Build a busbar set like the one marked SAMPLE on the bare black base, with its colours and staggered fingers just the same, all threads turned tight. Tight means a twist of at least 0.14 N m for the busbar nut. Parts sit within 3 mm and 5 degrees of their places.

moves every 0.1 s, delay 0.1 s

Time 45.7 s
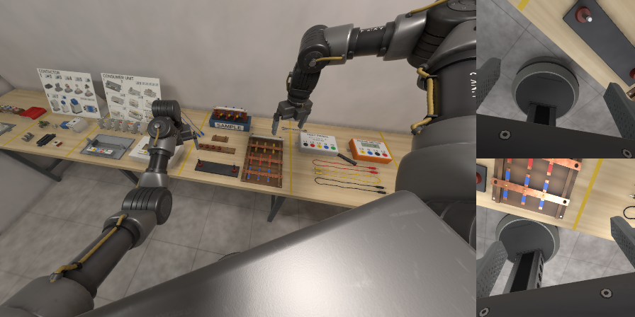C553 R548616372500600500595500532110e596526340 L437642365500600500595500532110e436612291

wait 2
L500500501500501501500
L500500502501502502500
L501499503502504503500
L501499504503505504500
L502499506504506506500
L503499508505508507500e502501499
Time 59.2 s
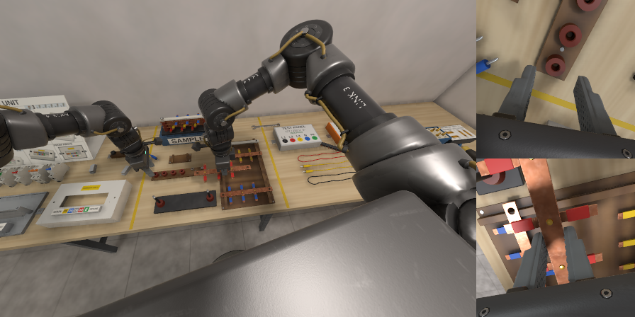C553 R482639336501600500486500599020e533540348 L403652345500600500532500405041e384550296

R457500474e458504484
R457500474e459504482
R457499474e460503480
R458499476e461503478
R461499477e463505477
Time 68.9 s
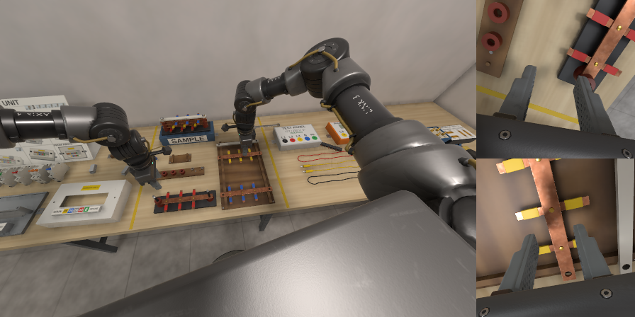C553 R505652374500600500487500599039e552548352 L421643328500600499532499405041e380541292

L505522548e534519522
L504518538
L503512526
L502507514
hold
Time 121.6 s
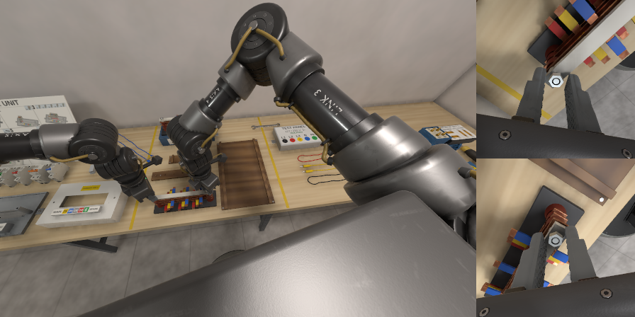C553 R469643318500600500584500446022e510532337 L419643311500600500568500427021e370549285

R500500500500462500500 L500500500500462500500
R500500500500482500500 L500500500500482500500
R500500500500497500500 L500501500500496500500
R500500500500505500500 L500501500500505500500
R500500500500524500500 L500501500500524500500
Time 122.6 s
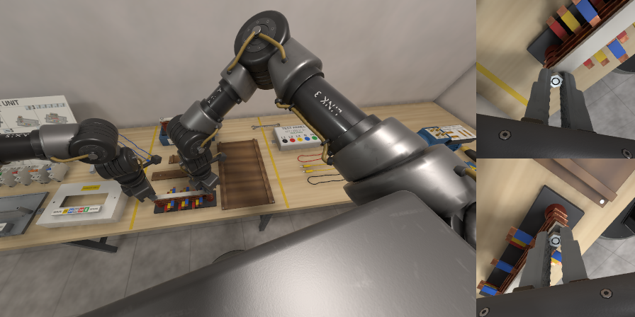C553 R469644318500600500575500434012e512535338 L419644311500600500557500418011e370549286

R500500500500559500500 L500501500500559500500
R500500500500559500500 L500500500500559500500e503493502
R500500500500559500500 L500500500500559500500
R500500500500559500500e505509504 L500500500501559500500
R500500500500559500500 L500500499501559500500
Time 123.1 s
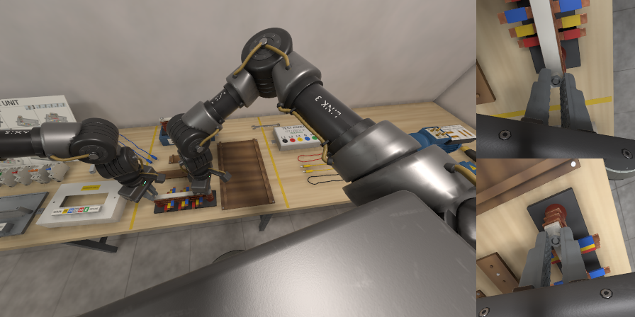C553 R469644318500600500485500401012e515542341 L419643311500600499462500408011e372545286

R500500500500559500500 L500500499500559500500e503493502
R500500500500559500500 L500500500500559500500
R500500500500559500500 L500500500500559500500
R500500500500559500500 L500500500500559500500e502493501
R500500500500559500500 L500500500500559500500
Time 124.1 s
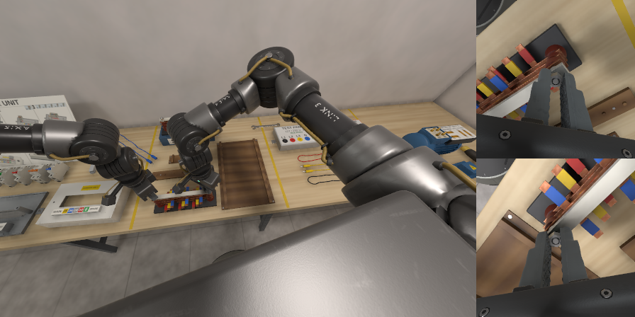C553 R469644318500600500417500555012e518550344 L419643311500600500432500574011e375540288

R501499500500559500500e501503500 L500500500500559499500
R501499500500559500500e500500500 L500500500500559499500e498502499
R501499500500559500500e498494499 L500500500500559500500
R500499500500559500500 L499500500501559500500
R500499499500554500500 L499500500501554500500
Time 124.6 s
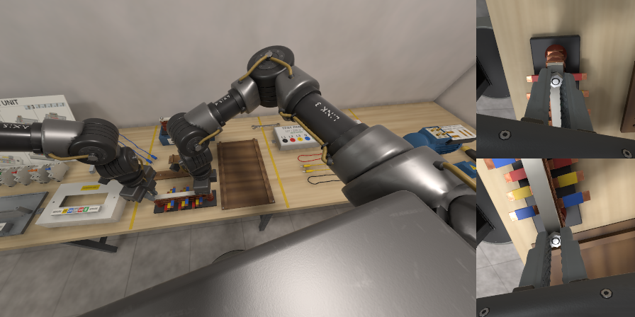C553 R469644318500600500502500600012e517549343 L419644311500600500525500597011e375539288

R500499499500537500500 L499500500500537500500
hold
R500499500
hold
hold
hold
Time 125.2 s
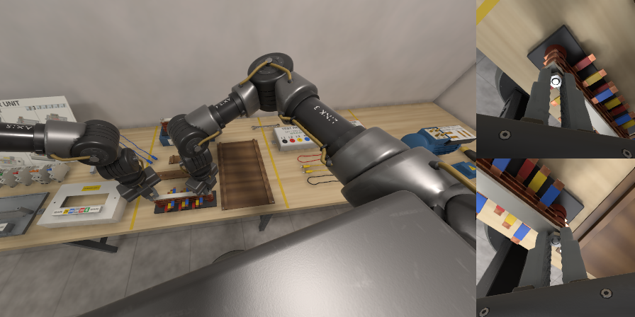C553 R469645318500600500551500586012e518552344 L419644311500600500570500571011e375538288

hold
hold
R500498500
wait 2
R501498500500501500510 L500500499500501500510
R501498500500502500500 L500500499500502500500
L500500499500501500500
R500500499500496500500 L500500500500495500500
R500501500500476500500e498493499 L500500500500476500500
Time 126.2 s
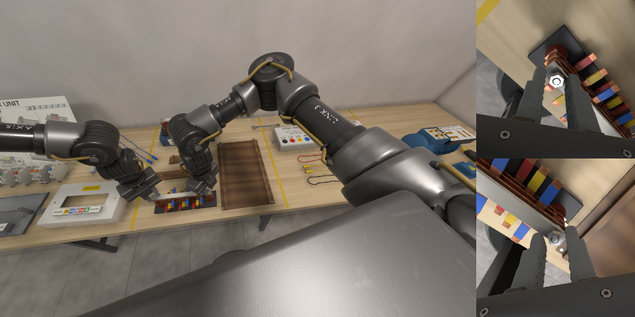C553 R469644318500600500552500585022e518552344 L419645311500600500571500570021e375538288

R500501500500456500500 L500500500500456500500
R500500500500445500500 L500500500500444500500
R500500499500442500500 L500500500500442500500
R500500500500441500500e495487496 L500500500500441500500
R500499500500442500500 L501500500500442500500e499504499
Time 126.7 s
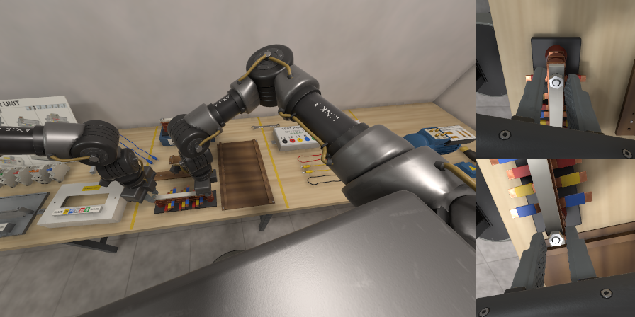C553 R469644318500600500477500597022e517548343 L419645311500600500501500600021e374541287

R500499500500442500500 L501499500500441500500
R500499500500442500500 L500499500500442500500
R500500500500442500500 L500500500499442500500
R500500500500442500500e494489495 L500500500500442500500
R500500500500442500500 L500500500500442500500
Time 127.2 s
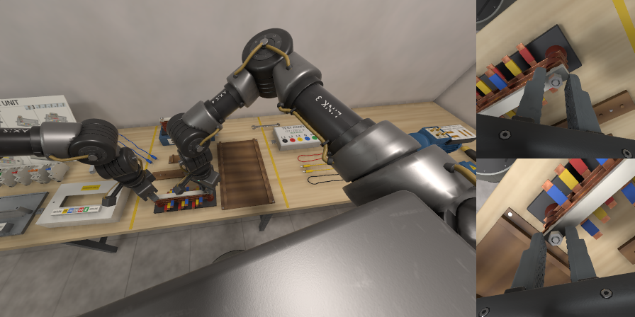C553 R469643318500600500406500534022e515542341 L419644311500600500417501555021e372543287

R501500500500441500500 L500500499500442500500e499505499
R501500499500441500500 L500500500499442500500
R500499500500442500500e494487494 L500500500499442500500
R500499500500442500500 L500500500500441500500
R500500500500442500500 L500500500500442501500
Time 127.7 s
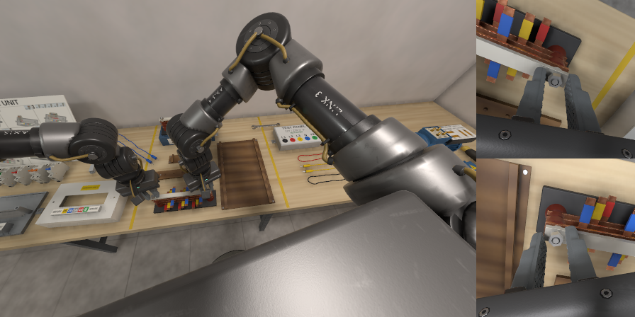C553 R469643318500600500420500439022e512536339 L419644311501600500408500460021e371546286

R500501500500441500500 L500500499500441500500e501505500
R500500500500442501500e500497499 L501499500500442500500
R501499500500442501500 L500500500500442500500
R501500500500442500500e502503502 L500500500499442500500
R500500501500441500500 L500500500500441500500
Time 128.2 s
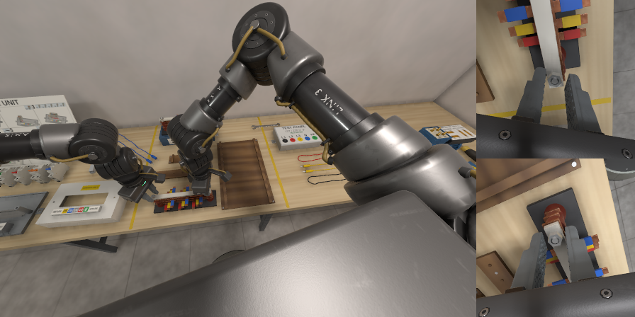C553 R469643318500600500507500400022e511532337 L419644311500600500483500401021e370549285

R499500500500442500500e499500500 L500500500500442500500e502497500
R500499500500442500500e500501501 L500500500500442500500e504492501
R501500499500442500500 L501499500500442500500
R501500500500441500500e502503502 L501499500500441500500
R500500500500445500478 L500500500499445500478
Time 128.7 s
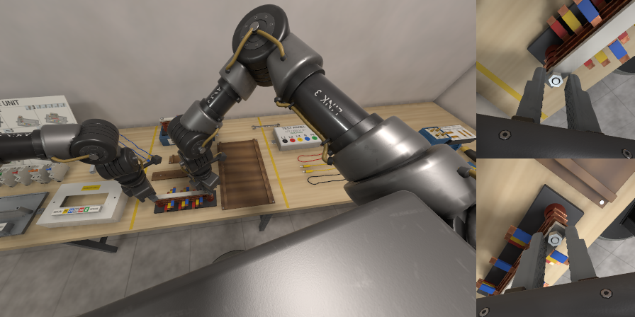C553 R469644318500600500588500452022e511533337 L419644311500600500573500432021e371549286

R499500500500463500500 L499500500500463500500
R499500500500483500500 L500500499500483500500
L501500499
R501500500500505500500 L500500500500505500500
R501500500500524500500 L501500500500524500500e501495501
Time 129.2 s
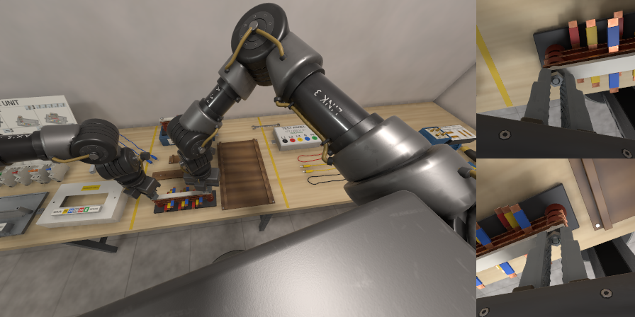C553 R469644318500600500600500493012e510532337 L419644311500600500595500469012e370551285

R501500500500544500500 L501500500500544500500
R501500500500556500500 L501500500500555500500
R501500500500558500500 L501500500500558500500e501493501
R500500500500558500500 L501500499500558500500
R500500500500559500500 L501500499500559500500
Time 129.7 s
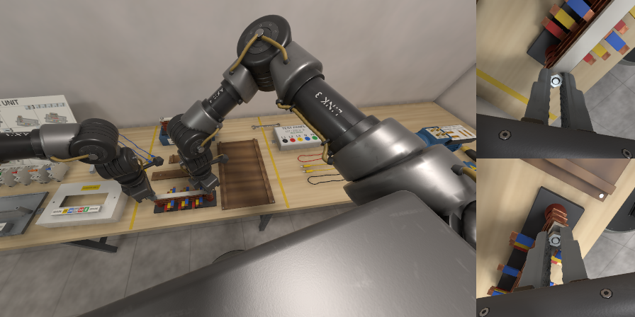C553 R469644318500600500566500425012e513537339 L419644311500600500546500411012e371548286

R500500500500559500500 L501500499500559500500
R500500500500558500500 L500500500500558500500e504494502
R500500500500558500500 L500500500500558500500
R500500500500558500500 L500500499500558500500
R500500500500559500500e503509503 L500500499500559500500e504493502
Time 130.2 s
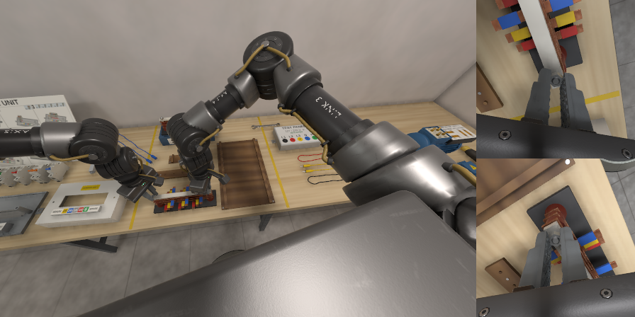C553 R469643318500600500473500404012e515543342 L419643311500600500451500413012e372545286

R500500500500558500500 L500500499500558500500
R500500499500559500500 L500500499500559500500
R500500499500558500500 L500500499500558500500
R500500500500558500500 L500500499500558500500e502493501
R500499500500559500500e500498500 L500500499500559500500
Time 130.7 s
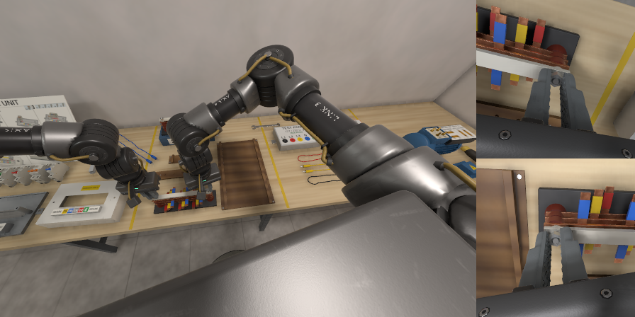C553 R469644317500600500405500470012e517549343 L419644311500600500400500493012e373543287

R500499500500559500500 L500500499500559500500
R500499499500558500500e500499500 L499500500500558500500
R500499499500559500500e501497501 L499500500500559500500
R500499499500559500500e500496500 L499500500500559500500
R500499500500558500500 L499500500501558500500
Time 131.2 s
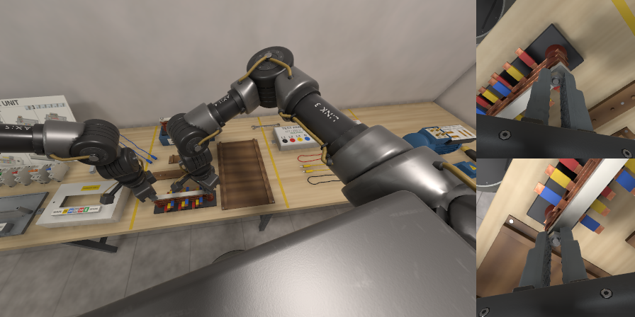C553 R469644318500600500424500564012e517549343 L419644311500600499441500581012e374539288

R501499500500558500500e500498500 L499500500501558500500e498502499
R501499500500558500500e500497500 L499500500501558500500
R501499500500559500500 L499500500500558500500
R501499500500559500500e503506502 L499500500500558500500
R500499500500555500500e500498500 L499500500501554500500
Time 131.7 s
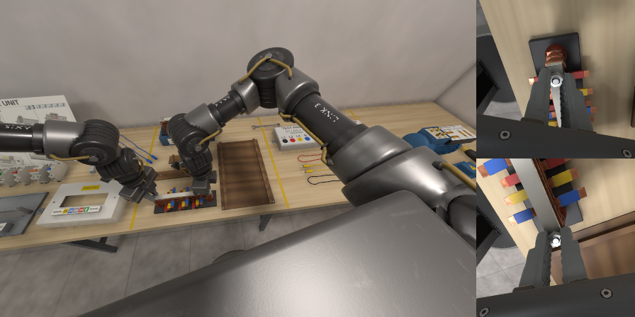C553 R469644318500600500512500599012e518550343 L419644311500600500535500594012e375539288

R500499500500536500500e497492498 L499499500501536500500
R500499500500516500500 L499499501501516500500
hold
R501499500
hold
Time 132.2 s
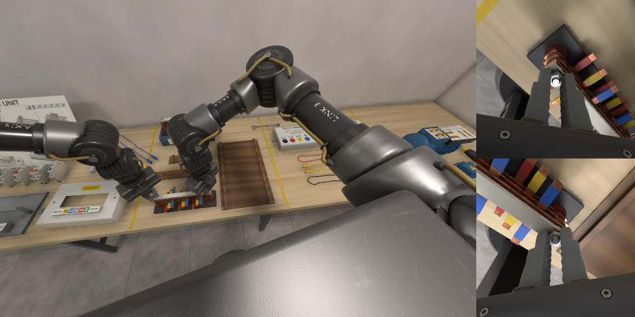C553 R469644318500600500552500585012e517549343 L419644311500600500570500571012e376537288

R501499500500500500510 L500499500500500500510
R501499500500501500500 L500499500500502500500
hold
R501500500500500500500 L500500500500499500500
R500501500500487500500 L500501500500486500500
R500501500500466500500 L500501500500466500500
